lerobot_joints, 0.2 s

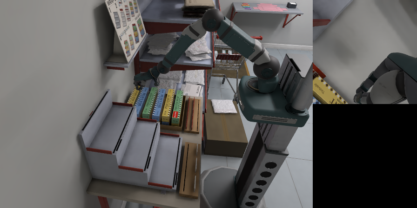R joints 8 49 97 -19 -9, 726 -82 1092, 25 -13 -96, 97 -1 25, 0, tips 15 39 125, 17 50 125, 6 44 68. Torso joints 865. Base. Camera 406 985 1845, 15 -77 -62, -98 -18 -1
{"j1.pos": 7.9, "j2.pos": 49.4, "j3.pos": 97.2, "j4.pos": -18.6, "j5.pos": -9.2, "grip.pos": 0, "thumb_x.pos": 14.9, "thumb_y.pos": 38.7, "thumb_z.pos": 124.5, "index_x.pos": 17.4, "index_y.pos": 50.5, "index_z.pos": 125.4, "middle_x.pos": 6.3, "middle_y.pos": 43.7, "middle_z.pos": 68.1, "t1.pos": 865.5, "forward.pos": 0.0, "left.pos": 0.0, "turn_left.pos": 0.0}

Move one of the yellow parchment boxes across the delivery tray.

{"j1.pos": 8.9, "j2.pos": 49.6, "j3.pos": 94.2, "j4.pos": -13.9, "j5.pos": -10.8, "grip.pos": 27, "thumb_x.pos": 14.9, "thumb_y.pos": 13.7, "thumb_z.pos": 124.5, "index_x.pos": 15.4, "index_y.pos": 77.5, "index_z.pos": 126.4, "middle_x.pos": 6.3, "middle_y.pos": 43.7, "middle_z.pos": 74.2, "t1.pos": 865.4, "forward.pos": 0.1, "left.pos": 0.0, "turn_left.pos": 0.0}
